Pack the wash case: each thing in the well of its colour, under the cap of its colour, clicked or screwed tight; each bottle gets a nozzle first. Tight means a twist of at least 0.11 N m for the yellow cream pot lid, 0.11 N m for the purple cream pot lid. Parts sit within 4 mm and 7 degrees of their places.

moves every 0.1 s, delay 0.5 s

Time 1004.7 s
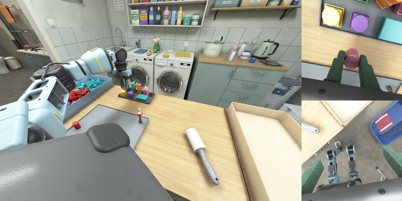C538 R581533243501600500569500427110e609514181 L458588404501600499594498465026e409543345 E547538

L519509511
L509510505
L502506502
L500502501
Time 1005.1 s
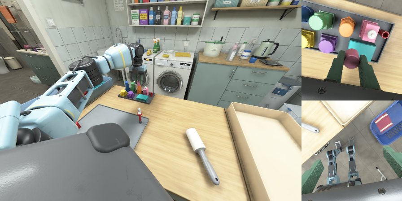C538 R581533243501600500569500427110e609514181 L481585416502600499594498465026e437540352 E547538

hold
hold
L500501500
L499503500
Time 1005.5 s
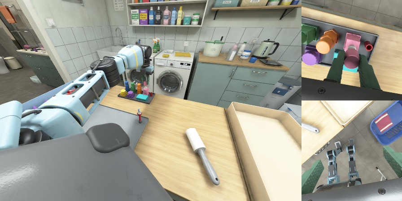C538 R580533243500600500569500427110e609514181 L490589421502600500594498465026e453540353 E547538

L499505500
L500505500
L500505500
L500506500
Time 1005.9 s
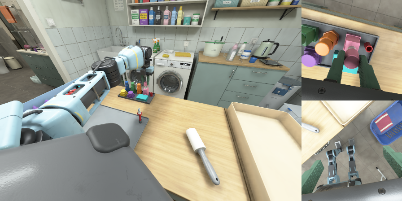C538 R580533243500600500569500427110e609514181 L490590421502600500594498465026e453541353 E547538

L500506500
L500505500
L500505500
L500505500
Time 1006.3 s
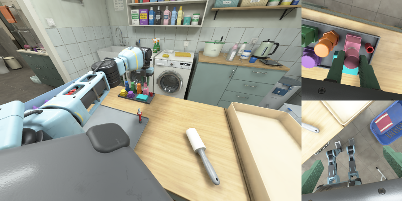C538 R580533243500600500569500427110e609514181 L490591421502600500594498465026e453541353 E547538

L500505500
L500505500
L500505500
L500507500
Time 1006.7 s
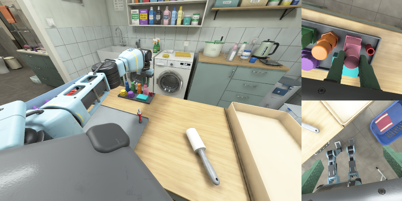C538 R580533243500600500569500427110e609514181 L490594421502600500594498465026e453543353 E547538

L500509501
L500511501500500500500
L500513501
L500515501
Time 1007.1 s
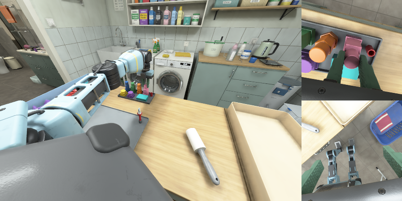C538 R580533243500600500569500427110e609514181 L490596421502600500594498465026e453544353 E547538

L499517501
L500502502
L500500501
hold
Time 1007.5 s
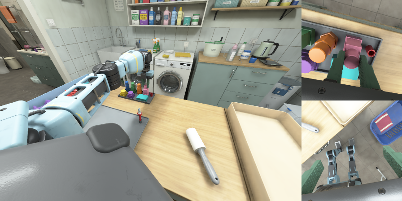C538 R581533243501600500569500427110e609514182 L490596421502600500594498465026e453544353 E547538

hold
hold
hold
L500500500500500500515
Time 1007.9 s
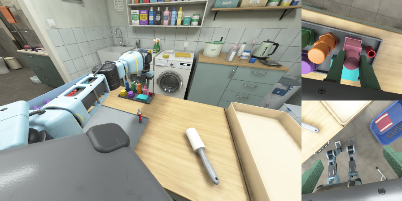C538 R581533243500600500569500427110e609514182 L490597421502600500594498465026e453544353 E547538

hold
hold
hold
L500498500
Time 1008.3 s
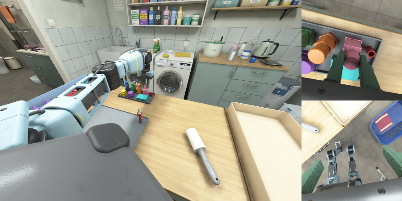C538 R580533243501600500569500427110e609514181 L490597421502600500594498465026e453544353 E547538

L499491499
L499484496500501500500
L499478486500503500500
L499475477499505500500
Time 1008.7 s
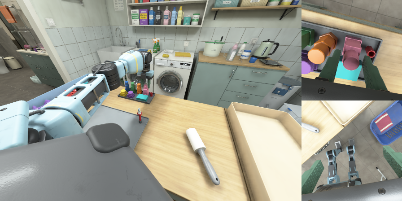C538 R580533243501600500569500427110e609514181 L490597421502600500594498465041e452544353 E547538

L498476469499507500500
L497482461500508500500
L496486456500509500500
L496489449499511500500e461497492
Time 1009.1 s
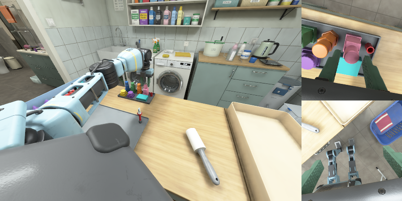C538 R580533243500600500569500427110e609514181 L490592419502600500593498464041e450543353 E547538

L497492443499512500500
L496496439499513500500
L495499437499514500500
L495501438498513500500
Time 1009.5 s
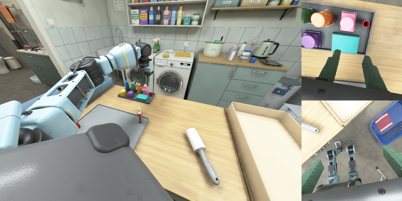C538 R580533243500600500569500427110e609514181 L488582405502600501589499454041e434540352 E547538

L496504441498512500500
L497507450499511500500
L498509460499509500500
L499510473498506500500
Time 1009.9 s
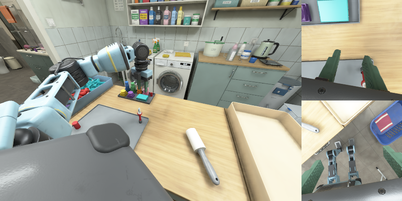C538 R581533243500600500569500427110e609514181 L486579380501600501579500438041e418540348 E547538

L499509486
L500506494499501500500
hold
hold
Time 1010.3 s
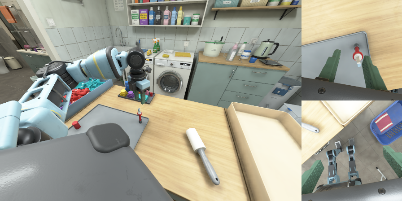C538 R581533243500600500569500427110e609514181 L485581356501600501567500425041e409542345 E547538

L499508500500507500500
L499516500500513500500
L499523500500512500500
L499526500501508500500
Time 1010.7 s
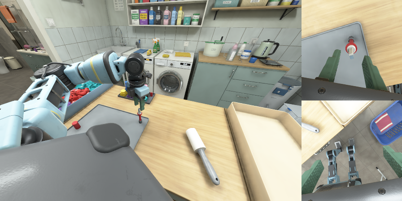C538 R581533243500600500569500427110e609514181 L484584350501600499564499423041e407542344 E547538

L499522500500504500500
L500515500
L500507500
hold
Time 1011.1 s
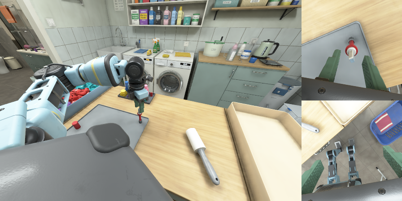C538 R581533243501600500569500427110e609514181 L484589350501600499554499416041e407543344 E547538

L500500500
hold
L500500500500500500460
hold
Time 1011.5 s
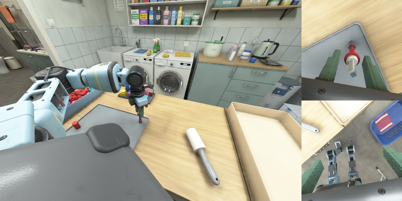C538 R581533243500600500569500427110e609514181 L484598350501600499549499413041e406545343 E547538

hold
hold
hold
hold
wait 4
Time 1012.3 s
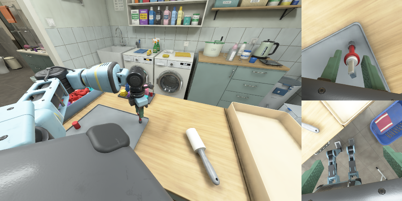C538 R581533243500600500569500427110e609514181 L484598350501600499549499413030e406545343 E547538

L500493500
L500485501
L501472502e502491502
L502462507501500500500
L506461523
L510469540500501500500
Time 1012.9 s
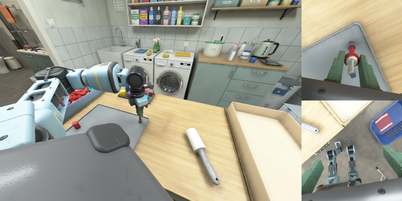C538 R581533243500600500569500427110e609514181 L484597350501600499549499413025e406545343 E547538

L513480552
L514489557500501500500
L514497558501501500500
L514502558501502500500e534496510
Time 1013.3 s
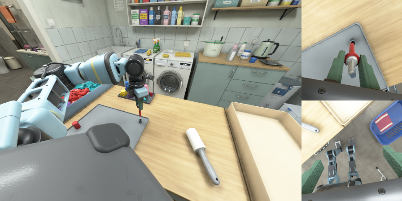C538 R581533243501600500569500427110e609514181 L484584353501600500549500413025e407542344 E547538

L514506556e535494508
L513508555502501500500
L512512550
L511514545502501500500
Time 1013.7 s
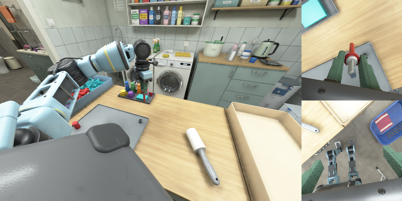C538 R580533243501600500569500427110e609514181 L490576375502600499548498412025e418540348 E547538

L509516538
L507517531501501501500
L505517522
L502515511
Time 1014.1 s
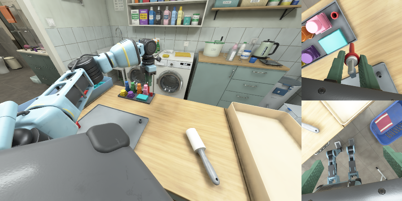C538 R581533243501600500569500427110e609514181 L496578400502600499546498411025e434538352 E547538

L500510504
L499504502
L500501501
hold
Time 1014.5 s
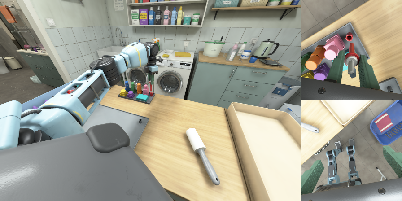C538 R581533243501600500569500427110e609514181 L500585415502600499545498411025e453539353 E547538

hold
L500503499
L501507499
L500512500500500499500
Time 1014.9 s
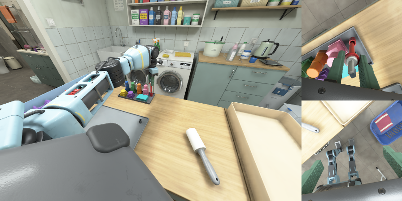C538 R581533243501600500569500427110e609514181 L500588417502600500545499411025e458541352 E547538

L500515500
L500516500
L500515500
L500510500
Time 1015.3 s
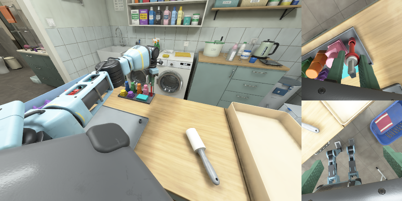C538 R581533243500600500569500427110e609514181 L501589416501600500545499411025e457541352 E547538

L500506500
hold
hold
hold
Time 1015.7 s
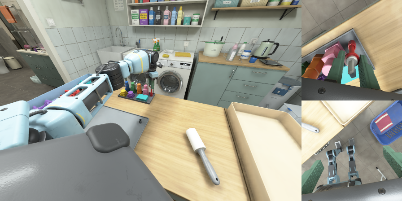C538 R581533243500600500569500427110e609514181 L501595417502600500545499411025e456544352 E547538

L500501500500500500516
hold
hold
hold
L500496500
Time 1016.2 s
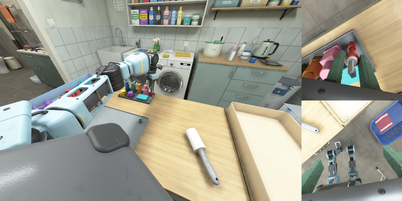C538 R581533243501600500569500427110e609514181 L501597417502600500545499411025e456546353 E547538

L500489500
L495477496
L486466490e472483502
L475466483
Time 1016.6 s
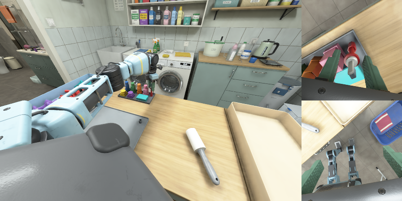C538 R581533243500600500569500427110e609514181 L501598416502600500545499411041e456546353 E547538

L466476475
L460485471
L455491467
L451495464
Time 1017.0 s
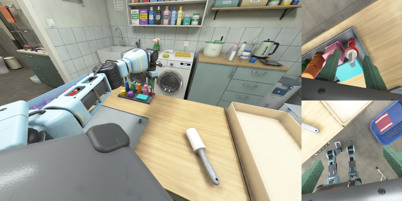C538 R580533243500600500569500427110e609514181 L499591415502600500545499411041e454543353 E547538

L448499462
L447502461
L447504461
L448506462
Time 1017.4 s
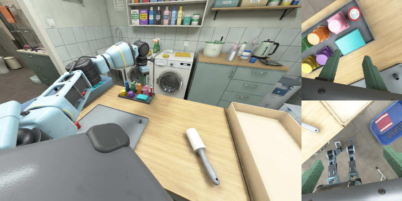C538 R581533243500600500569500427110e609514181 L484581404502600501545500411041e431540352 E547538

Re500500500 L448508462e452507459
L448509462e456509455
L449511462e460510452
L448513462e464509448
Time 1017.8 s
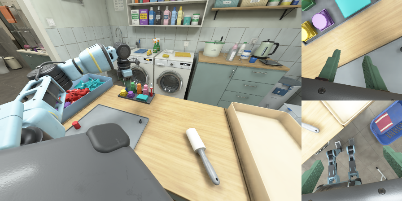C538 R581533243500600500569500427110e609514181 L461580388502600501545500411041e404543342 E547538

L449514463e467508442
L450516463e472500439
L450517464e478495439
L452517466e484497440
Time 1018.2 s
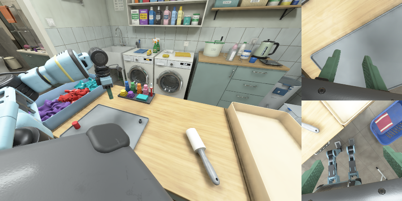C538 R580533243500600500569500427110e609514181 L438584371502600501545500411041e382545323 E547538

L460520470e491503450
L469519477e496505462
L480517485e498503474
L488514492e500504487
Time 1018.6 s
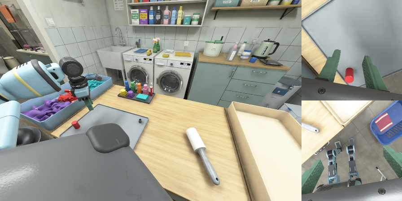C538 R580532243500600500568500427110e609514181 L416590355502600501545500411041e367548298 E547538

L495507497e500501495
Le500500499
L500500500
hold
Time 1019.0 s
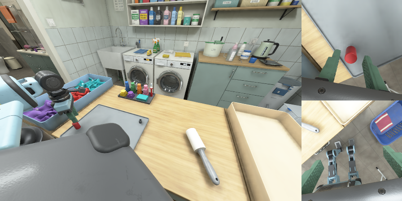C538 R581533243500600500569500427110e609514181 L400599343502600501545500411041e363548275 E547538

R500500500 L500501500
L500505500
L499510500
L499515500
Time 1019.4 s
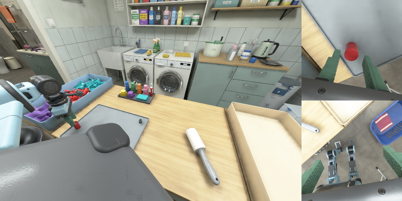C538 R581533243500600500569500427110e609514181 L398602342502600501545500411041e362549271 E547538

L500517500
L500514500
L500508500
L500503500e501505501
hold
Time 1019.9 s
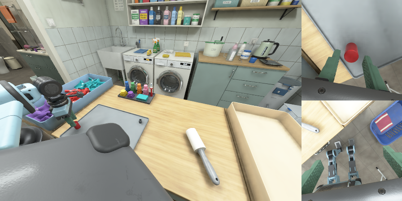C538 R581533243500600500569500427110e609514181 L397604342502600501545500411041e362550271 E547538

hold
L500500500
L500500500500500500460
hold
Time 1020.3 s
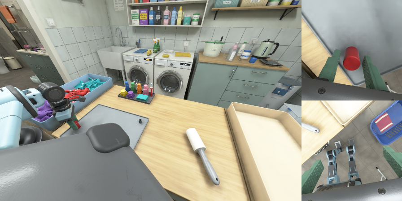C538 R581533243500600500569500427110e609514181 L397610342502600501545500411041e363550271 E547538

hold
hold
hold
hold
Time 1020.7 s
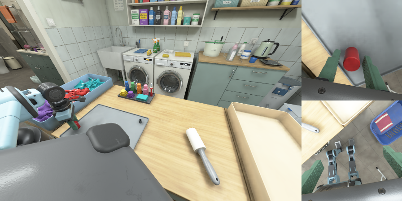C538 R580533243500600500569500427110e609514181 L397610342502600501545500411041e363551271 E547538

L503494502
L509488506
L520483515
L532479524e504496540
L541479531e510498554
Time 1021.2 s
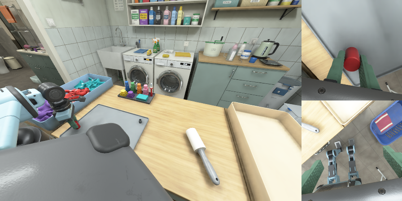C538 R580533243500600500569500427110e609514181 L397610342502600501545500411026e363551271 E547538

L546480534e515498559
L548482535500500500500e520495560
L548483535e524493557
L548484535e529494555
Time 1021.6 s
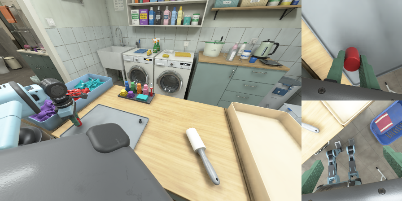C538 R580533243501600500569500427110e609514181 L402605345502600501545500411026e363550277 E547538

L549485536e534495553
L549486536e538494549
L549487536
L549488536
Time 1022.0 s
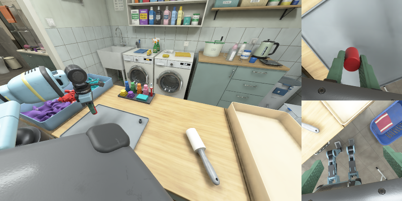C538 R581533243501600500569500427110e609514181 L421597359501600500545500411026e369548302 E547538

L549488536
L549489536
L549490536
L549490537e558490526
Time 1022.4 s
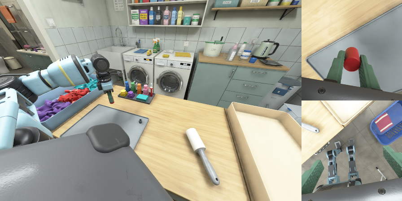C538 R581533243501600500569500427110e609514181 L443590375501600500545499411026e383546325 E547538

L549491536e563489522
L545492533e562491516
L540495531e561493510
L534497527e557493505
